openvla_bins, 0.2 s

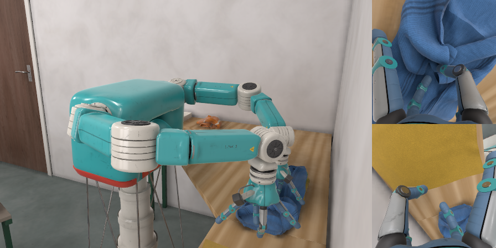R 176 250 743, -1 96 28, 6 -27 96, 35, tips 0 -24 123, 96 0 108, 0 24 123, -92 0 112. L 306 246 1049, 0 96 28, -64 22 -73, 18, tips 0 16 123, 93 0 111, 0 -16 123, -90 0 114. Base. Camera 564, 0 -96 -28

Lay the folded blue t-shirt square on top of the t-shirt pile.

128 128 128 128 128 128 71 128 128 128 128 128 128 128 128 128 128 128 128 128 132 129 128 128 128 38 128 128 128 128 128 128 128 128 128 128 128 128 128 128 128
